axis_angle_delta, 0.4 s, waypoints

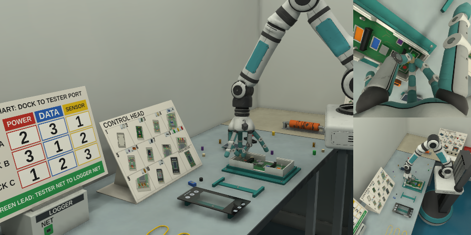R 473 12 69, -2 15 -99, 81 -58 -11, 10, tips 0 -12 148, 106 -34 135, 8 10 147, -8 11 148, -106 -34 135. Base. Camera 180 1541 616, 34 -91 -25, -94 -34 -3

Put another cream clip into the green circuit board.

position: -0.8 1.2 -1.7; rotation: 0.86 0.32 0.39 0.9; gripper: 0.0; thumb: 0.0 0.4 -0.2; index: 0.3 -0.1 -0.3; middle: -0.2 -0.2 0.0; ring: 0.2 -0.4 -0.2; little: 0.0 0.0 0.0
base: 0.0 0.0 0.0
